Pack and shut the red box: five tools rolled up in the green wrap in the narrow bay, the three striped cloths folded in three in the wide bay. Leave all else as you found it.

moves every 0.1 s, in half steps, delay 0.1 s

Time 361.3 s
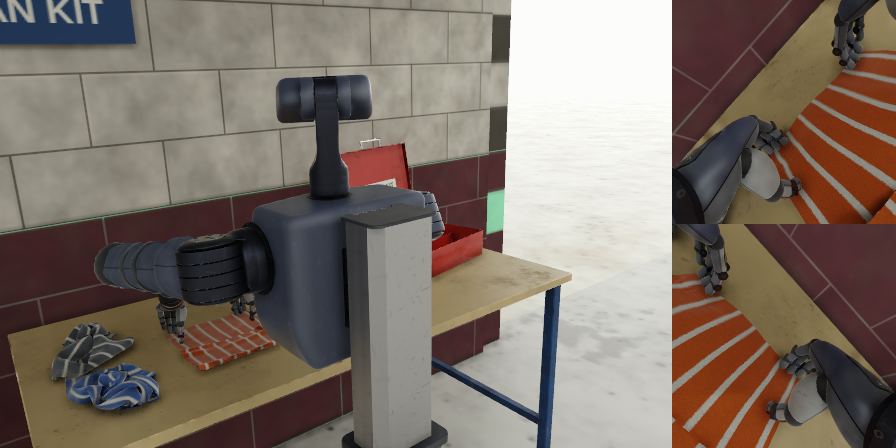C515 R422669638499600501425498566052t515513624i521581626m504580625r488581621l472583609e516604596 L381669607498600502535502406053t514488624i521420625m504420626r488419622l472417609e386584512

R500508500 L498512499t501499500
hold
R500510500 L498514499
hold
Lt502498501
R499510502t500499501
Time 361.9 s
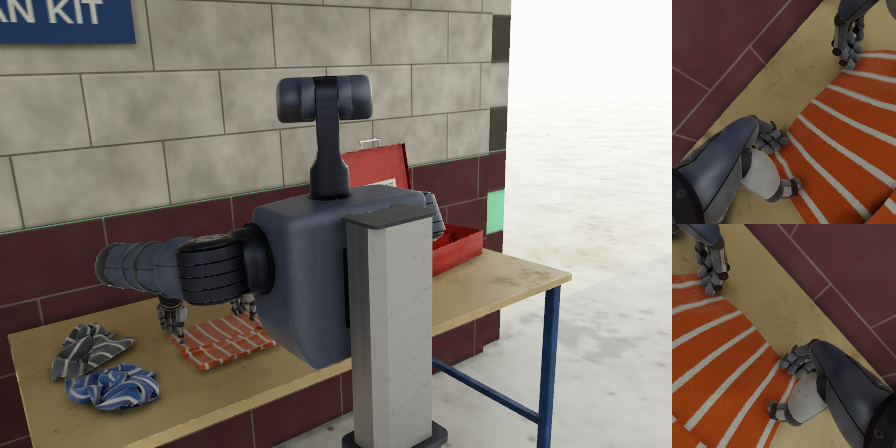C515 R422669637499600501424498566052t515514624i521581626m504581625r488581621l472583609e516604596 L381669607499600501535502406052t514487624i521420625m504419626r488419622l472417609e386585512

Lm501500499
hold
L497514501498500499500
R499512502498500496500t501499500 L497514501495500497500t502499500
R499512502496500495500 Lm500500501
hold
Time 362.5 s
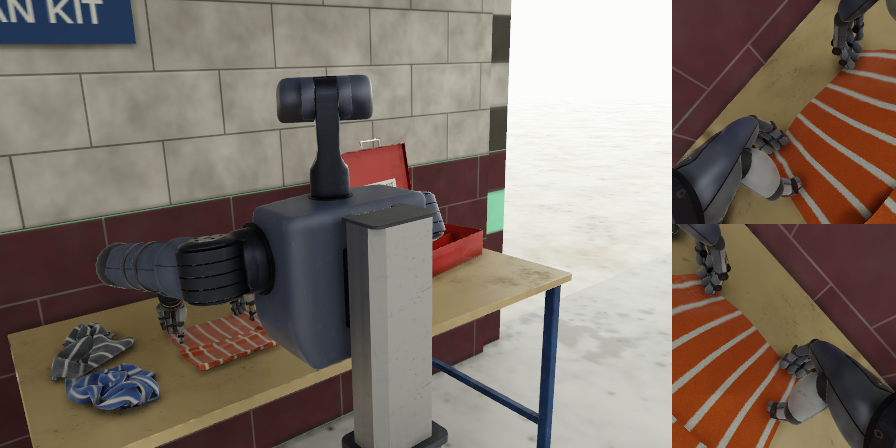C515 R422669637500600501424500565052t515514625i521581626m504580625r488581621l472583609e515604596 L381669607500600499534499406051t515486625i521420625m505420625r488419622l472417609e387585513

L498516499t501500500i501499500m499500501
hold
R502512501
hold
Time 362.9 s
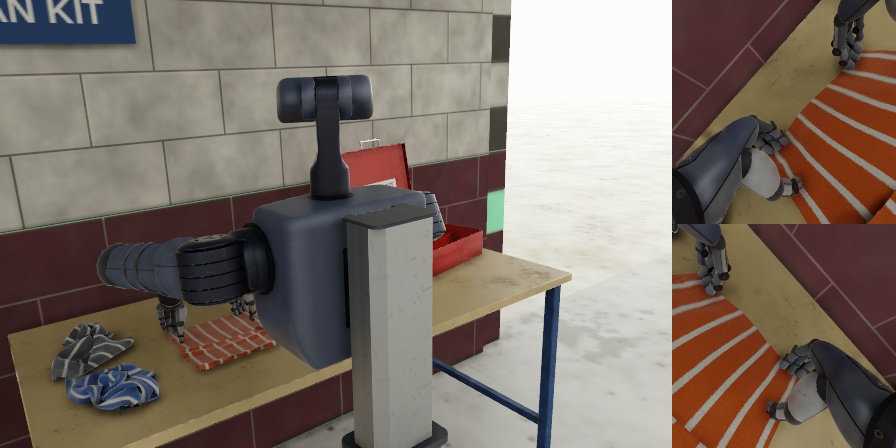C515 R422669637501600500424500565052t515513625i521580625m504580625r488581621l472583609e514604596 L381669607500600500535500406051t516487625i521420625m504421625r488419622l472417609e387585513

R502514501 Li500498500m500499500
Lm500498500
Lt500499500
Rt500500499
Lm499499501
hold
Rm501501501 Li501499501
R502514501498500499500t500500501 L498518499
hold
